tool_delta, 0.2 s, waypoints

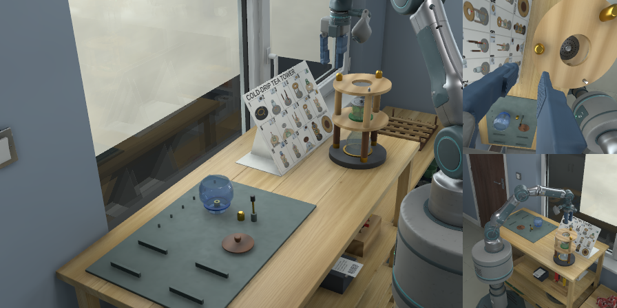R 322 597 1758, 0 100 0, 78 1 -62, 36. Base. Camera 946, -2 46 89, 100 4 0

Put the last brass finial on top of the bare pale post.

R444497518500500516501 B500500500
